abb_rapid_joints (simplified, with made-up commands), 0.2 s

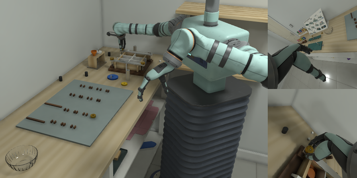R joints -19 66 31 66 69 -110 130, 131 -799 86, 3 3 -100, -70 -72 -4, 23, tips 11 21 104, 21 58 105, 4 56 105. L joints 72 88 -43 113 108 -93 73, 484 315 361, 0 0 -100, -100 0 0, 81, tips 13 10 103, 18 -89 104, 3 -90 105. Torso joints 293. Base. Camera 898 1032 828, -38 -79 -48, -91 42 2
T_ROB_R: MoveAbsJ [-19.0,66.2,31.3,65.8,69.4,-110.0,130.4], v10, fine, tool0;
T_ROB_R: g_MoveTo 23.3;
T_ROB_R: Set_thumb [10.7,21.1,104.3];
T_ROB_R: Set_index [20.7,57.5,105.3];
T_ROB_R: Set_middle [4.5,56.4,105.0];
T_ROB_L: MoveAbsJ [72.1,88.2,-43.5,113.2,108.4,-93.2,73.4], v10, fine, tool0;
T_ROB_L: g_MoveTo 80.6;
T_ROB_L: Set_thumb [12.7,10.3,103.3];
T_ROB_L: Set_index [17.8,-89.0,104.3];
T_ROB_L: Set_middle [3.4,-89.5,105.3];
Set_torso [292.7];
Set_base [0.0,0.0,0.0];

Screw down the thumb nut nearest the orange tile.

T_ROB_R: MoveAbsJ [-27.6,64.2,35.1,73.4,65.1,-95.8,112.5], v200, fine, tool0;
T_ROB_R: g_MoveTo 28.9;
T_ROB_R: Set_thumb [10.6,17.1,104.3];
T_ROB_R: Set_index [20.7,61.5,105.3];
T_ROB_R: Set_middle [5.5,60.4,105.0];
T_ROB_L: MoveAbsJ [72.1,88.0,-43.6,113.0,108.3,-93.2,73.4], v10, fine, tool0;
Set_base [0.1,0.1,0.0];
